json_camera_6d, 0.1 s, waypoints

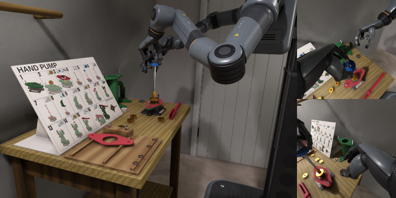R 11 -156 1166, 0 91 -42, -100 -1 0, 34, tips 17 22 124, 26 72 125, 6 72 125, -13 40 66. L 24 -167 997, 25 85 47, 81 9 -59, 24, tips 17 -18 123, 26 -73 125, 6 -44 68, -13 -41 60. Base. Camera 326, 1 -97 -26
{"right": {"position": [0.011, -0.156, 1.166], "rotation": [0.007, -0.416, -0.909, -1.000, -0.007, -0.005], "gripper": 0.034, "thumb": [0.017, 0.022, 0.124], "index": [0.026, 0.072, 0.125], "middle": [0.006, 0.072, 0.125], "ring": [-0.013, 0.040, 0.066]}, "left": {"position": [0.024, -0.167, 0.997], "rotation": [0.538, -0.522, 0.661, 0.805, 0.087, -0.587], "gripper": 0.024, "thumb": [0.017, -0.018, 0.123], "index": [0.026, -0.073, 0.125], "middle": [0.006, -0.044, 0.068], "ring": [-0.013, -0.041, 0.060]}, "base": [0.000, 0.000, 0.000]}

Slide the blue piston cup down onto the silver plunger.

{"right": {"position": [0.011, -0.156, 1.165], "rotation": [0.006, -0.422, -0.907, -1.000, -0.009, -0.003], "gripper": 0.034, "thumb": [0.017, 0.022, 0.124], "index": [0.026, 0.072, 0.125], "middle": [0.006, 0.072, 0.124], "ring": [-0.013, 0.040, 0.066]}, "left": {"position": [0.022, -0.074, 1.022], "rotation": [0.538, -0.522, 0.661, 0.805, 0.087, -0.586], "gripper": 0.010, "thumb": [0.018, -0.023, 0.123], "index": [0.025, -0.068, 0.124], "middle": [0.006, -0.044, 0.067], "ring": [-0.013, -0.041, 0.060]}, "base": [0.000, 0.000, 0.000]}
